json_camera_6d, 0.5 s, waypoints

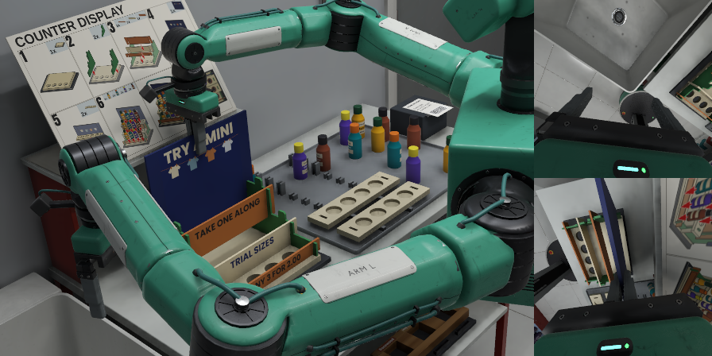R -139 -63 1585, 8 88 47, -71 -27 64, 5. L -228 164 1192, 8 88 46, 32 -46 83, 110. Base. Camera 939, -8 -88 -46
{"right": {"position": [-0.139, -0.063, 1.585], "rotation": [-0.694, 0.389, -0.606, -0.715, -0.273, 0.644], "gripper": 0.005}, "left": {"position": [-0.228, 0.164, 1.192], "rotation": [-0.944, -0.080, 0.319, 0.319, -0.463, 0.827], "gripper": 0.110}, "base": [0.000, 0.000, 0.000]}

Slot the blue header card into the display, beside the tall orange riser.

{"right": {"position": [-0.139, -0.062, 1.586], "rotation": [-0.694, 0.390, -0.605, -0.715, -0.272, 0.645], "gripper": 0.020}, "left": {"position": [-0.228, 0.165, 1.192], "rotation": [-0.944, -0.080, 0.319, 0.319, -0.463, 0.827], "gripper": 0.110}, "base": [0.000, 0.000, 0.000]}
